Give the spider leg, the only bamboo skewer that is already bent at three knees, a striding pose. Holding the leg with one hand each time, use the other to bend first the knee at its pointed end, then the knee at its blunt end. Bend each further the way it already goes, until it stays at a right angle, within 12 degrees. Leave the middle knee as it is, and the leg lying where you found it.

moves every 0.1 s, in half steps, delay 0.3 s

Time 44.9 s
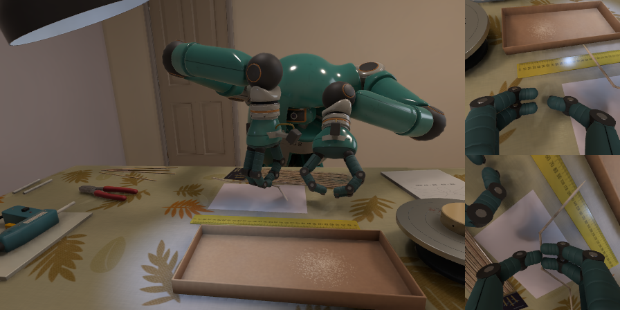C516 R515552386500600500432499426000t500491630i512505631m488505631e465482439 L545557375475579444409500541013t500515629i512486631m488486631e628534429

R500500500500442500500
R501500502500444500500
R500500500500450500500
R500500500500460500500e496508501
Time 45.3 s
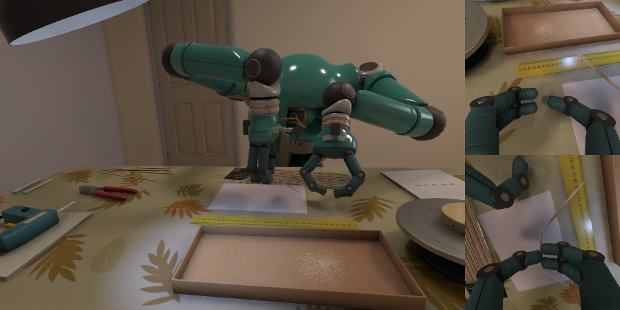C516 R515551385500600500460500408000t500491630i512505631m488505631e464483440 L545557375475579444409500541013t500515629i512486631m488486631e628534429

R500500500502470499500
hold
R500500500500496500500
hold
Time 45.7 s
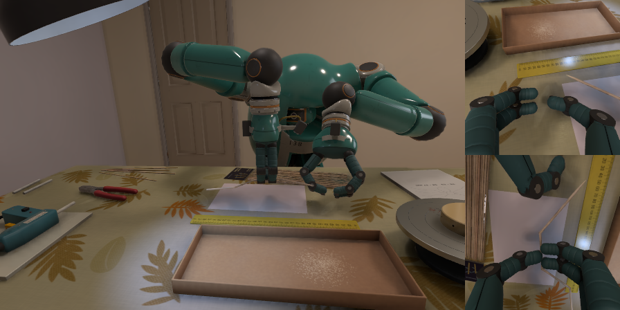C516 R515551386500600499497499400000t500491630i512505631m488505631e464483440 L545557375475579444409500541013t500515629i512486631m488486631e628534429

hold
L498498494
L496496488
L493496488
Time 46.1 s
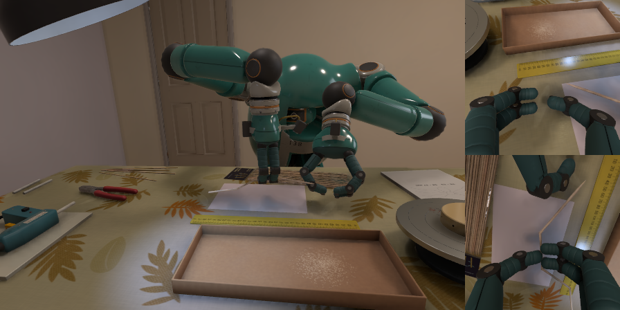C516 R515551386500600500504500400000t500491630i512505631m488505631e464484439 L545557375475579444409500541013t500515629i512486631m488486631e628534429

L490498487500502500500
L489500486500506500500
L488500484500512500500
L485500481500518500500
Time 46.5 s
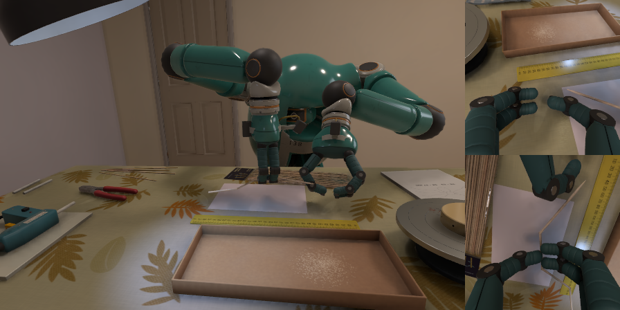C516 R515551386500600500504500400000t500491630i512505631m488505631e464484439 L543557372474579444409500541013t500515629i512486631m488486631e626532429

L484498479500522500500
L483498481500526500500
L481500482500528500500
L479500483498526501500
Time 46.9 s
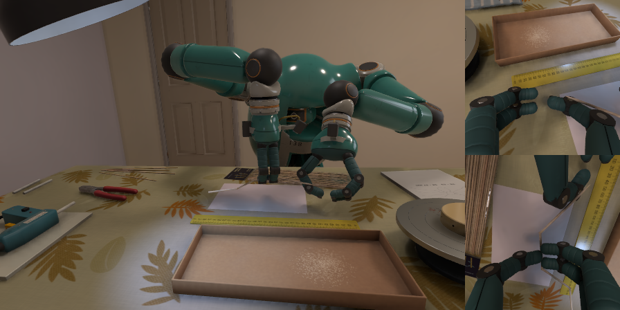C516 R515551386500600500504500400000t500491630i512505631m488505631e464484439 L540557369469579447414500551013t500515629i512486631m488486631e625531428

L478500484498526501500
L478500484500526500500
L476500485500526500500
L476498488500526500500
